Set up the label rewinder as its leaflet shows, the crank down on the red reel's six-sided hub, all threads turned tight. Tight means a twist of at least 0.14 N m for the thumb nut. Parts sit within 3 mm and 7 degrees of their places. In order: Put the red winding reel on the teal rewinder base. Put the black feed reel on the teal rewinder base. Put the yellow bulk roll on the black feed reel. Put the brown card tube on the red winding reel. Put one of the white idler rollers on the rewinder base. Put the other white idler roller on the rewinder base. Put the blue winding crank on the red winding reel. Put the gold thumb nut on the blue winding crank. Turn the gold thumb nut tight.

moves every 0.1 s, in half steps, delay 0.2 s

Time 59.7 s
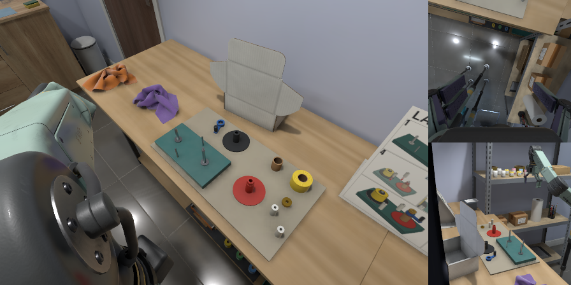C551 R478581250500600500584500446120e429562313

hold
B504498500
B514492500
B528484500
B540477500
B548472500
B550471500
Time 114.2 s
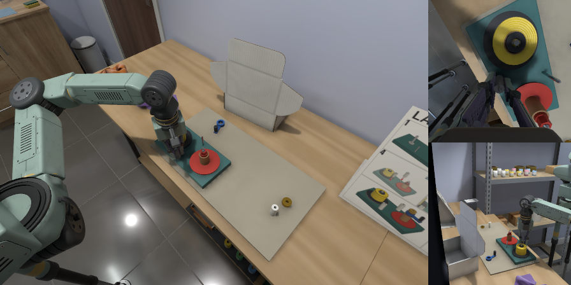C551 R462640355500600500594500535015e373593365

hold
hold
hold
hold
hold
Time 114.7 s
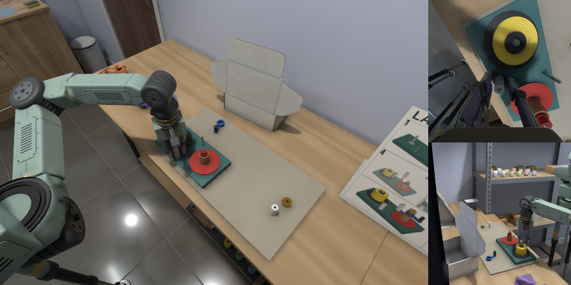C551 R462641355500600500594500535030e373593365

hold
R500482500
R500460500
R500434500
R503420497500500500511
R518420487500502500500
R539432474499504501500
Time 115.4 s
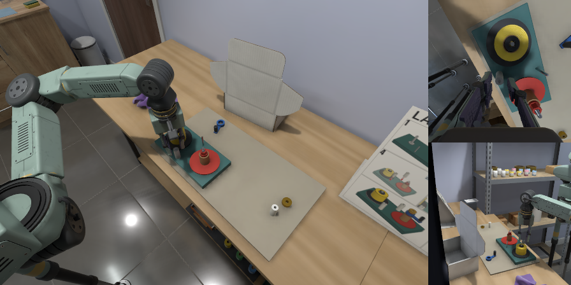C551 R462631355500600500593500535030e374590364

R565464460499510501500
R583492447500516500500
R590512442500520500500
R594518441500522500500
R591520441500522500500
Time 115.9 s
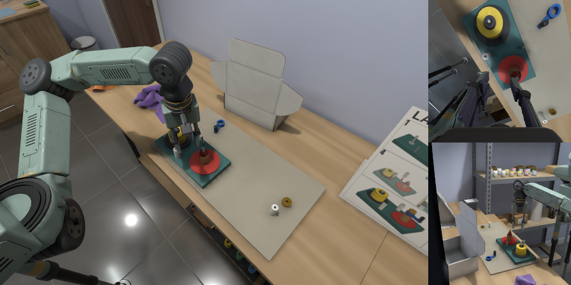C551 R477620345500600500596500527041e389580366

R593520440500520497500
R590518442500520497500
R593518442500520497500
R590518442500520497500
R591520441499520499500
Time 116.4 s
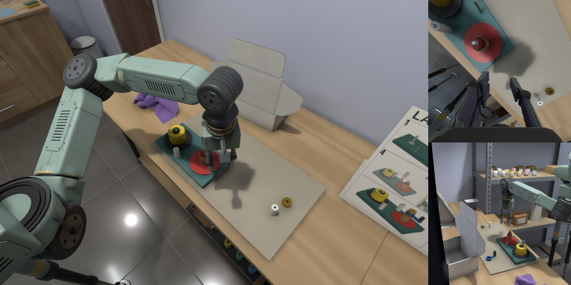C551 R501625330499600500600501508041e417578366

R591520441500520500500
R590520442501520499500
R587520445500520497500
R579522451500518497500
R555528467500510497500
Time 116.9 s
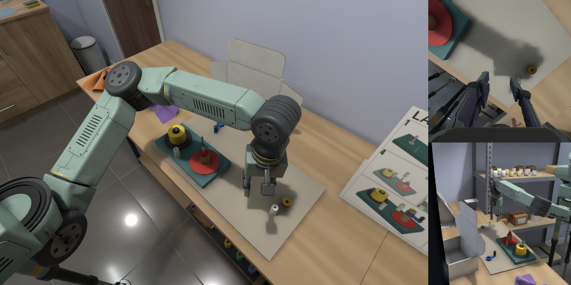C551 R524630314499600500600501490041e444580359

R531530480
R511520494
R503508500
hold
hold
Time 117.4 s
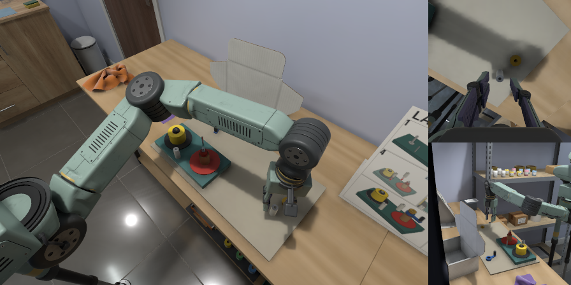C551 R534636308500600500599500484041e457584353

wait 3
R501512499
R501526499
R500536500
R501538501
R500532500
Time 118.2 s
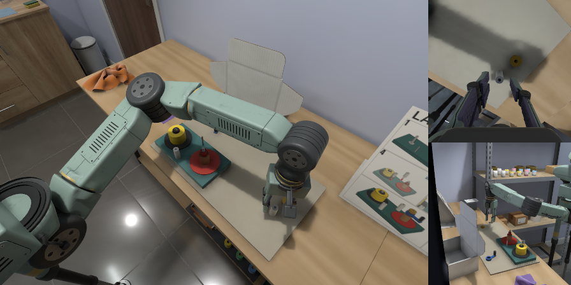C551 R535638307500600500599500484041e457585353

R500524500500500500460
R500514500500500500460
R500508500500500500460
R500504500500500500462
hold
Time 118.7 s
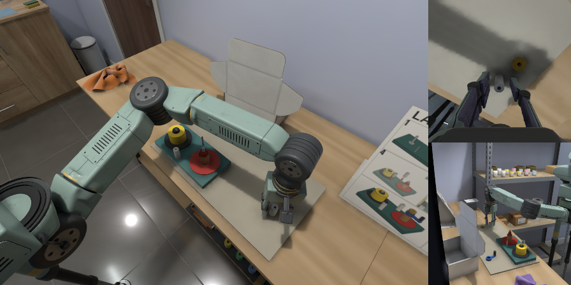C551 R535645308500600500599500484038e457588354

hold
hold
hold
hold
hold
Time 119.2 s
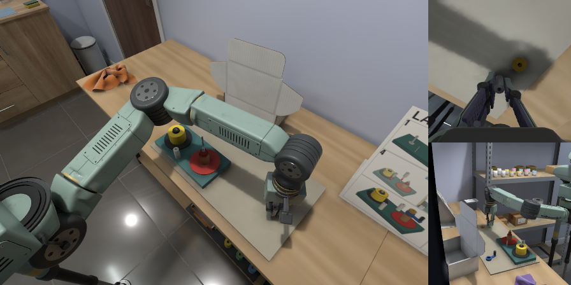C551 R535646308500600500599500484015e457589354

R496482504
R489464511
R471450533
R454448553
R440454570
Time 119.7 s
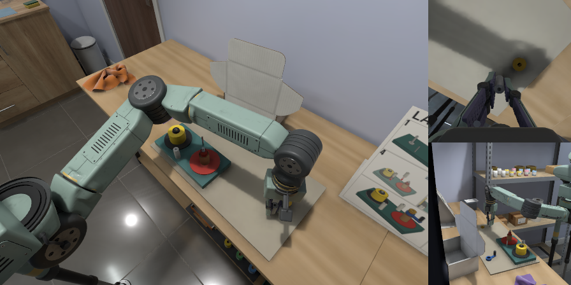C551 R534642309500600500599500484015e456587355

R432464576
R427468580e410486532
R426468584e408486528
R429470581
R429470581
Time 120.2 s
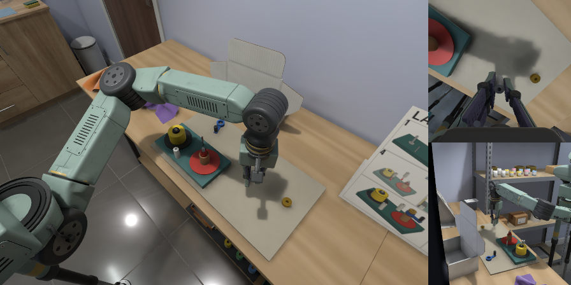C551 R518631326501600500599499484015e436582363

R427470583
R429470579
R429470581
R430470580
R433482577
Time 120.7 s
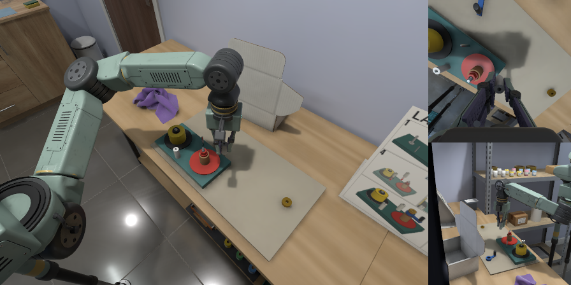C551 R499623348501600500599499484015e413582368

R439496569
R459518547
R482532521
R497526503
R500512500
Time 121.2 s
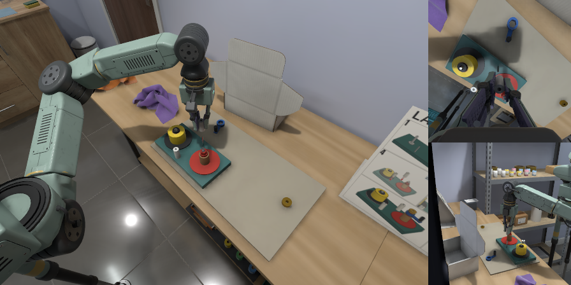C551 R483620366501600500599499484015e396585369

hold
hold
hold
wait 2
R501514499
R501526499
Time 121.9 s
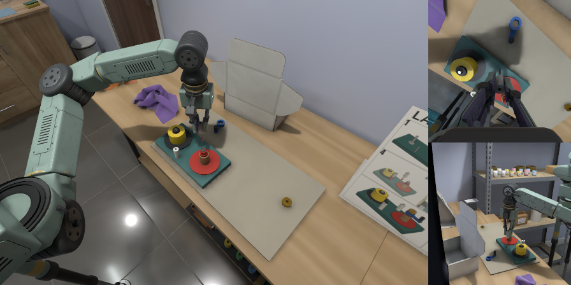C551 R483624367500600500599500484015e396586369

R503526500
R501518501
R500514500
R499512499
R500510500
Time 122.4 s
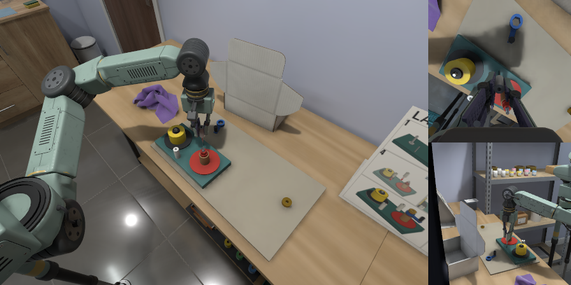C551 R483628367500600500599500484015e395588370

R500512500
R500516500
R500522500
R500526500
R500530500
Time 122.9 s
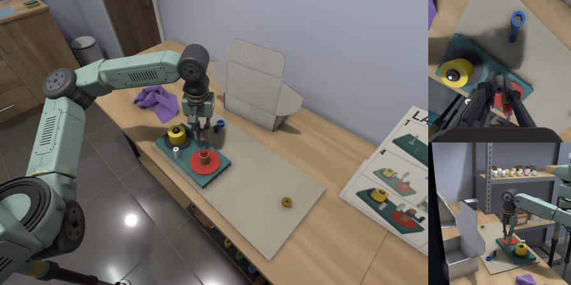C551 R483632367500600500599500484015e395590370

R500528500
R500524500
R500520500
R500514500
hold
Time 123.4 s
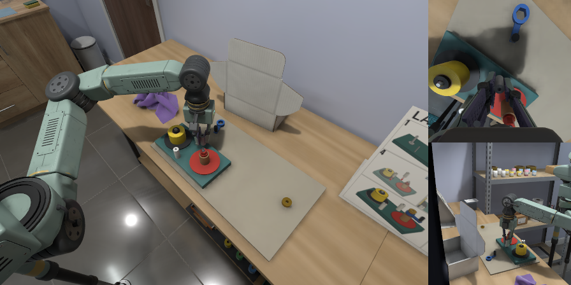C551 R483639367500600500599500484015e394594371

hold
R500500500500500500515
hold
hold
hold
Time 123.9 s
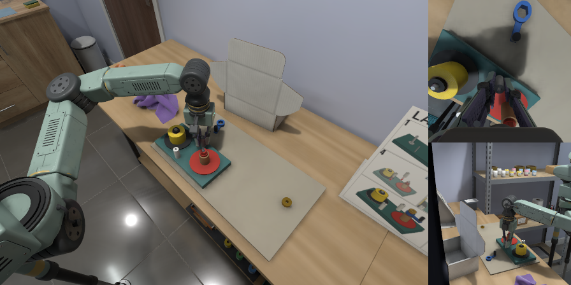C551 R483640367500600500599500484017e394594371

hold
hold
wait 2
R503486506
R506470514500502500525
R519464538500508500500
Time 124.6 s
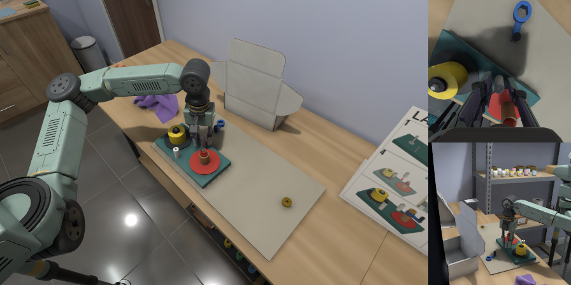C551 R483640367500600500599500484030e394594371

R533470563500514500500
R543484582500522500500e545472497
R545496589500526500500e551474497
R545502589501526499500
R542510583501524499500
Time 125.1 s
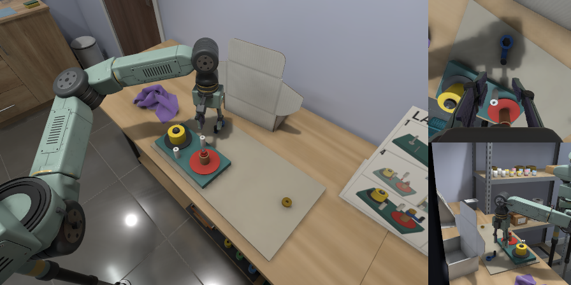C551 R490633381500600500596500472054e401590371

R529520559503516500500
R517524534503506500500
R509516514
R503508506
hold
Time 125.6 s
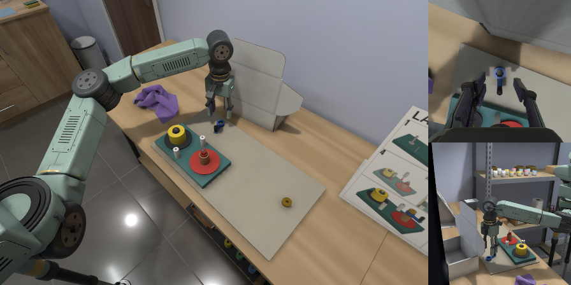C551 R498637396500600500591500459055e413591371

hold
hold
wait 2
R499514499
R499528499
R499538499
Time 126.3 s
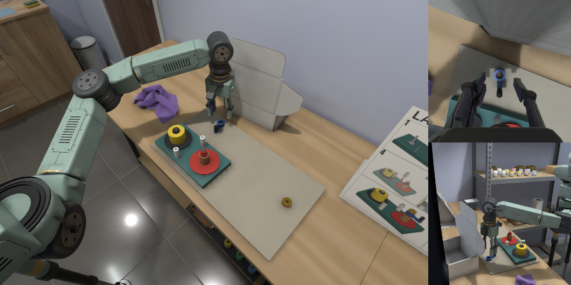C551 R499638397500600500591500459055e413592371

R501540499
R501536499
R500526500500500500460
R500516500500500500460
R500508500500500500460
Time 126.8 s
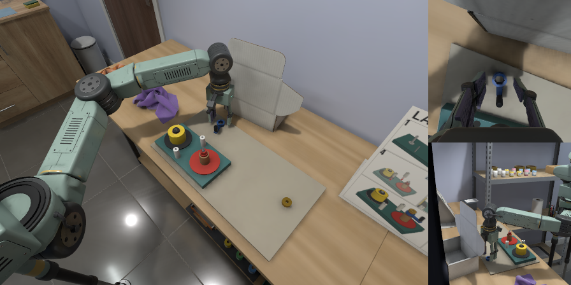C551 R498646396500600500591500459055e412596372

R500502500500500500460
R500500500500500500460
R500500500500500500464
R500500500
hold
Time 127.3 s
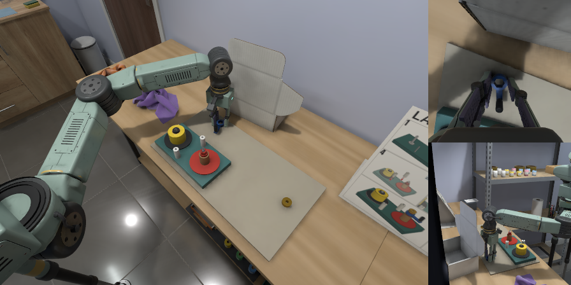C551 R498649396500600500591500459031e412597372

hold
R500482500
R500460497
R496438484500498500500
R491428466500490500500
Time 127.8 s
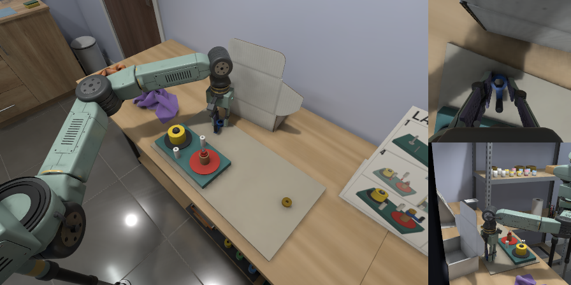C551 R498648397500600500591500459030e412597372

R484430439500464500500
R476444418499434501500
R475456406497420500500
R473460398497416500500
R472462397497414500500
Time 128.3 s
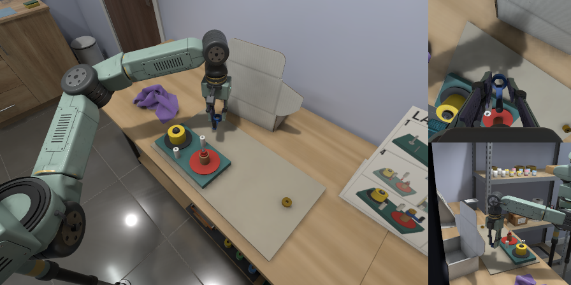C551 R495631385500600501599500483030e408587370

R472462400499416501500
R473466401499418501500e479466482
R475472408497426500500e484490493
R481492434497452500500e494514506
R488506458497478500500e499520510
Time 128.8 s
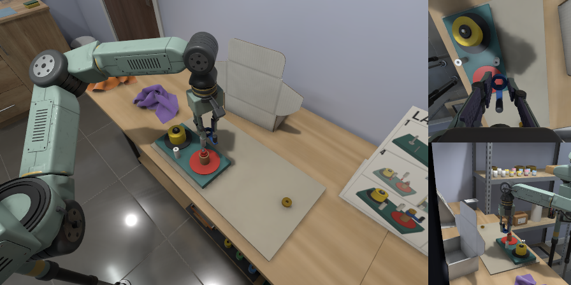C551 R488621359500600501583499556030e399574365

R497512480
R500506494
hold
hold
hold
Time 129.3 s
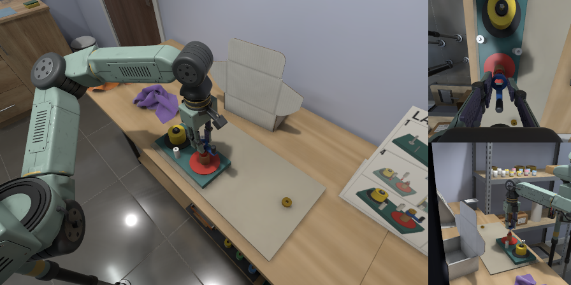C551 R485621348500600500569500573030e398577366

R500502500
hold
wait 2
R501514499507500507500
R504528499511500511500
R506530497511502511500
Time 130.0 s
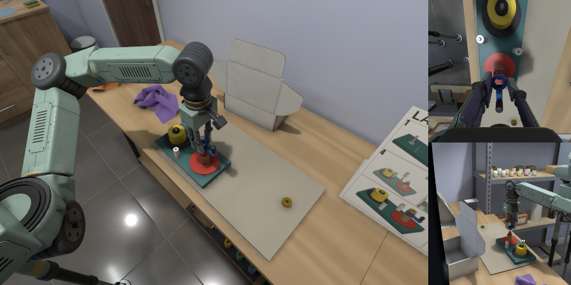C551 R485621348500600500569500572030e398577366

R501520499507502507500
R499510499
R500506500
R499504501
R497502503
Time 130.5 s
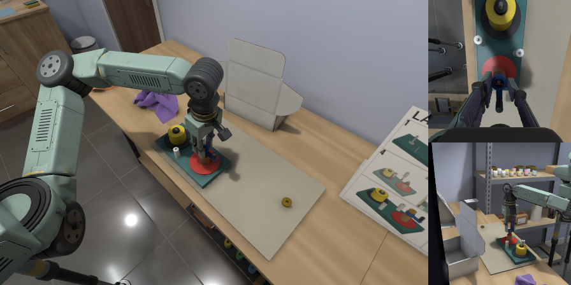C551 R486627348493599507570500572030e403575365

R496502504
R496504504
R497502503497500497500
R497502503493498493500
R497502503490498490500
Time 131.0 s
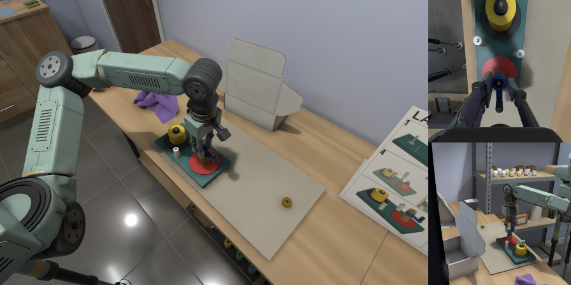C551 R485627348493600507570500572030e402576366

R499504501491500492500
R500508500494500494500
R501512499
R501510499
R501508499
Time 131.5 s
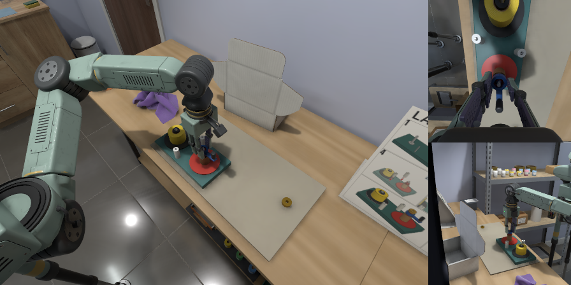C551 R485628349500600500569500572030e398580367

R500504500
hold
hold
R500502500500502500515
hold
R500502500500500500500
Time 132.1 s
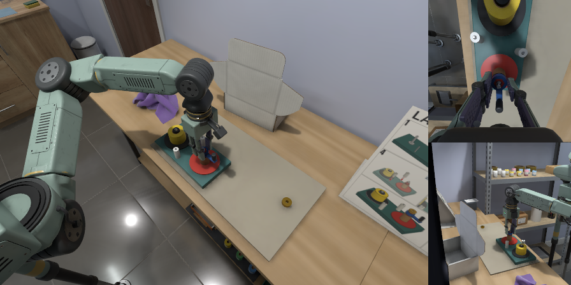C551 R485630349500600500569500572030e398581367

hold
hold
hold
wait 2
R500480500
R501460499
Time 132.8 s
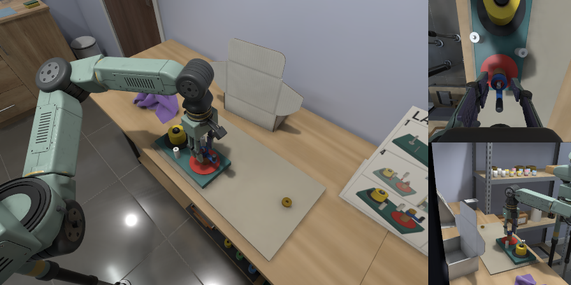C551 R485630349500600500569500572045e398581367

R508436494
R521428490500496500506
R551452474500474500500
R577492458500450500500e586486495
R593522448501436501500e606514503
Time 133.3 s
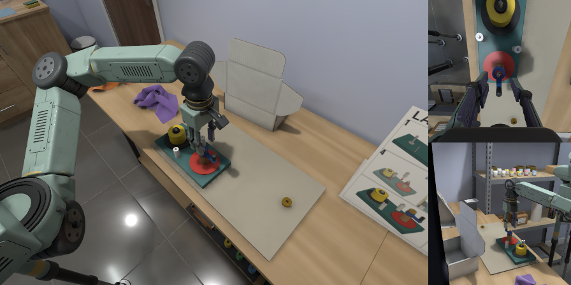C551 R487618347500600500569500573045e400576365

R596534448500430500500e607520499
R594538447500428500500e602510488
R593538448501428499500e599520485
R596540448501426499500e600518478
R594540449500428497500e592508469
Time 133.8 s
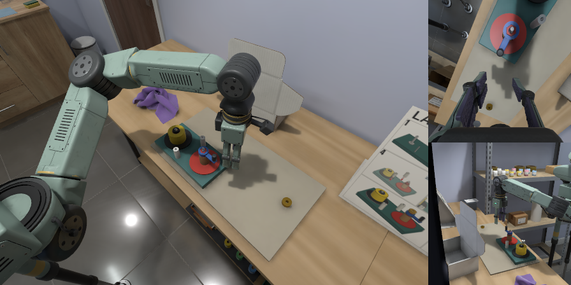C551 R509622335499600500521500598051e425576364

R593538448500428497500e592504461
R593538448500428497500e592528464
R587542454501434499500e586536464
R577548458501444499500
R551546471500468497500
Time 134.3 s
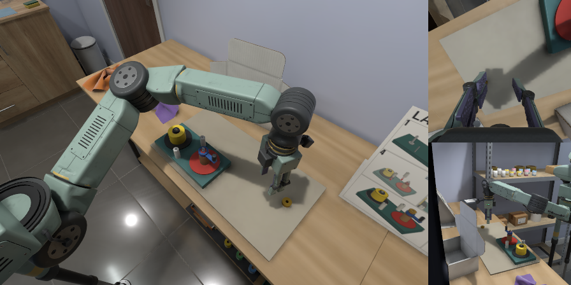C551 R534632321499600500456500590051e451580355

R525542486500488497500
R507526499
R503512500
hold
hold
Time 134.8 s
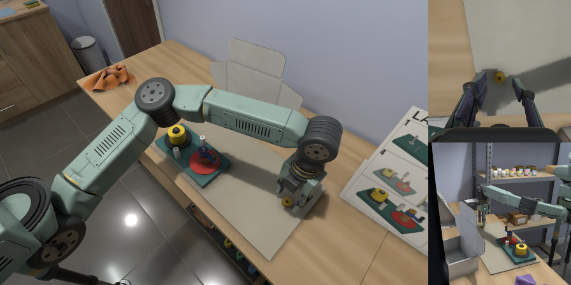C551 R546642315499600500434500575051e462586349

R500502500
hold
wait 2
R500512500
R499524499
R497528500
